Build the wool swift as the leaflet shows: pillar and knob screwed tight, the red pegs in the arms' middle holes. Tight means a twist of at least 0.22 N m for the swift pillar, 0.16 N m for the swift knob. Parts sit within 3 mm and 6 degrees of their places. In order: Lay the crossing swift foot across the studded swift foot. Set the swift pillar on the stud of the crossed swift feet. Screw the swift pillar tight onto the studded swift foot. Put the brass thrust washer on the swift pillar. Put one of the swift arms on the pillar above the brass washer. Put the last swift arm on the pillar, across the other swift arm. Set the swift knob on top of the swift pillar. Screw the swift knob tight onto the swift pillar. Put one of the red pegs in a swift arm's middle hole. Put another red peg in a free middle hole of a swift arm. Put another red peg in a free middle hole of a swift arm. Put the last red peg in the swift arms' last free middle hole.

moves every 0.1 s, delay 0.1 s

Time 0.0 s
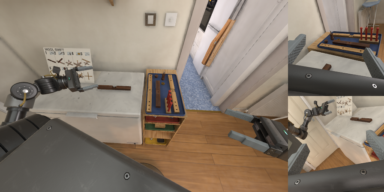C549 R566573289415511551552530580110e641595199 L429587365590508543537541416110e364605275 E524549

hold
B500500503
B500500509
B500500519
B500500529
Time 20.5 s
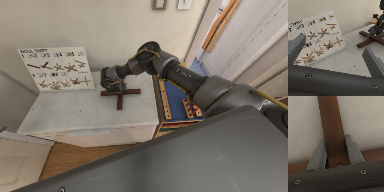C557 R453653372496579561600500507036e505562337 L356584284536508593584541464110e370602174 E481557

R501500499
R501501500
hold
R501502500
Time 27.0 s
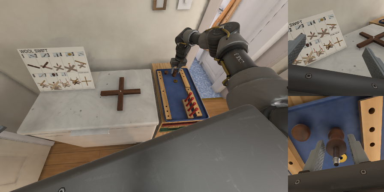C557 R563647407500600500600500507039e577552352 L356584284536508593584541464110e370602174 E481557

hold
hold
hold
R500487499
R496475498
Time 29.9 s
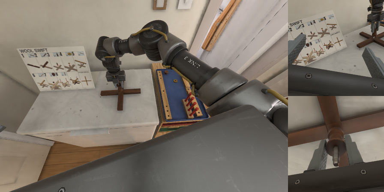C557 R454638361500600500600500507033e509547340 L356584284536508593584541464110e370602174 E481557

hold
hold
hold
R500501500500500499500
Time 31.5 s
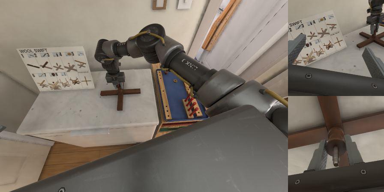C557 R454640361500600500600500507033e506549339 L356584284536508593584541464110e370602174 E481557

R500502500
R500503500
hold
R500501500
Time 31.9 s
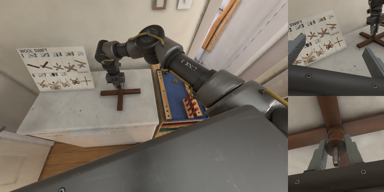C557 R454641361500600500600500507033e506550339 L356584284536508593584541464110e370602174 E481557

hold
hold
R500501500500521500506
R500501500500541500500
R500501500500549500500e500504499
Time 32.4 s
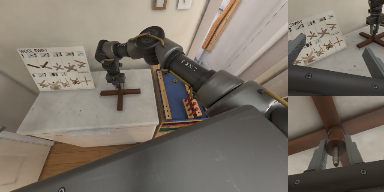C557 R454641361500600500599500486033e506551339 L356584284536508593584541464110e370602174 E481557

R500501500500550500500e499499499
R500501500500550500500e500499499
R500501500500550500500
R500501500500551500500e500502500
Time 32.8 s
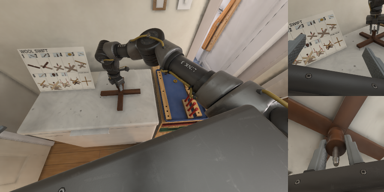C557 R454642361500600500564500423033e506552339 L356585284536508593584541464110e370603174 E481557

R500501500500550500500e501499499
R500501500500550500500e501498499
R500501500500550500500e500500500
R500501500500550500500e500500500
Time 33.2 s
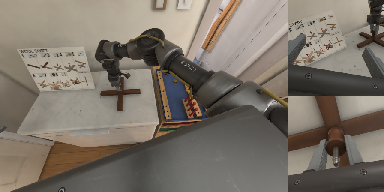C557 R453642361500600500494500400033e506552339 L356584284536508593584541464110e370603174 E481557

R500501500500550500500
R500501500500550500500e500501500
R500501500500550500500
R500501500501550500500e502501500
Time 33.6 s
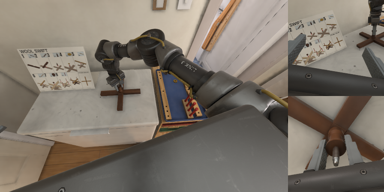C557 R453642361500600500428500431033e506553339 L356584284536508593584541464110e370603174 E481557

R500501500500547500500
R500501500500530500500
hold
hold
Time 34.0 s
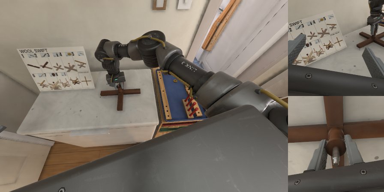C557 R453642361500600500402500478033e506554339 L356584284536508593584541464110e370602174 E481557

R500501499500500500500
hold
hold
R500500500500500500500
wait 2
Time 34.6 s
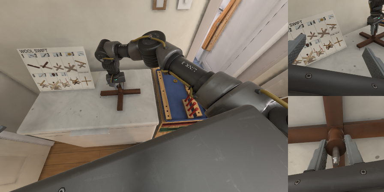C557 R454642361500600500402500479033e507554339 L356584284536508593584541464110e370602174 E481557

hold
R500500500500474500514
R500501500500450500508
R500501500500441500500
R501500500500440500500e498485499
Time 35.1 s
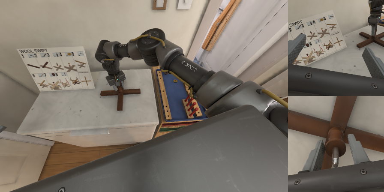C557 R454642361500600500423500436047e506552339 L356584284536508593584541464110e370602174 E481557

R501499500500440500500 Le500500500
R501500500500441499500
R500500500500440499500
R499498500500440500500e499495499
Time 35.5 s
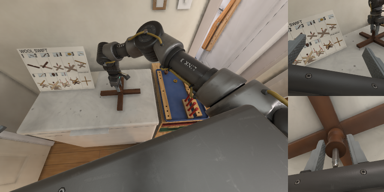C557 R454642361501600500501500400041e505547338 L356584284536508593584541464110e370602174 E481557

R501500500500441500500
R501501501500441500500e500499501
R501500500499441500500e500501501
R500500500499441500500e500502500
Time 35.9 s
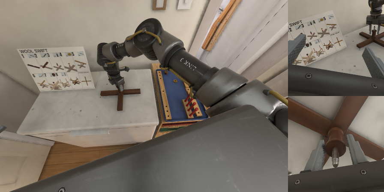C557 R454642361500600500579500438041e504545338 L356584284536508593584541464110e370602174 E481557

R500499500500440500500e501501501
R500500499500440500500e500501500
R500500500500440500500e499499500
R500500500500440500500e500502500
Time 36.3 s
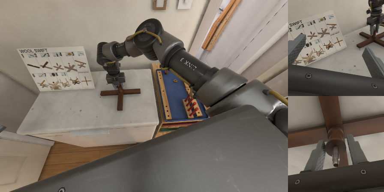C557 R454642361501600500597499522041e505545338 L356584284536508593584541464110e370603174 E481557

R500500500500440500500e500500501
R500500500500440500500e501500501
R500500500500440500500e500498500
R501500500500440500500e501498500
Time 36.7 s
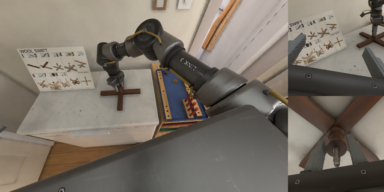C557 R454642361500600501543499590041e505545338 L356584284536508593584541464110e370602174 E481557

R500499500500441500500e501500501
R501500500500441500500e500502500
R500500500499440500500e500501500 Le499501500
R500500501500440500500e501500500
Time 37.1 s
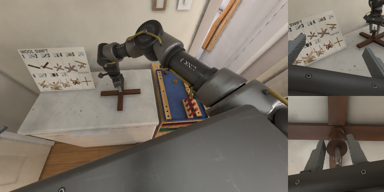C557 R454643361500600501458499591041e505547338 L356586284536508593584541464110e370604174 E481557

R501502499500440499500
R500498500500445500500
R500499500500464500500
hold
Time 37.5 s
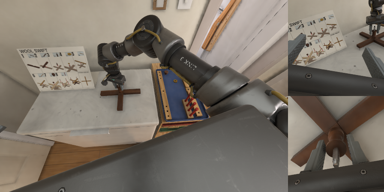C557 R454642361500600501405500530041e504543337 L356584284536508593584541464110e370602174 E481557

hold
hold
R500500500500523500489
R500500499500546500500
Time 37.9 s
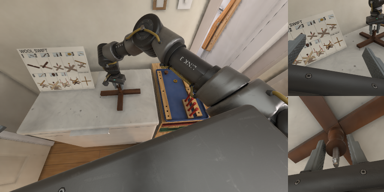C557 R454642361500600501405500530041e504542337 L356584284536508593584541464110e370602174 E481557

R501500500500555500500
R501501500500556500500
R501501500500555500500
R500501500500555500500
